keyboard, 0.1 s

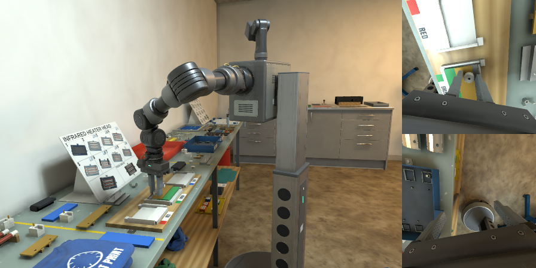R 245 313 1970, 0 100 0, 99 0 12, 110. L -180 405 1004, 0 100 0, -81 0 59, 29. Base. Camera 461, 0 18 98, 100 2 0

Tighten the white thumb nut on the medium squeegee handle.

L> q11
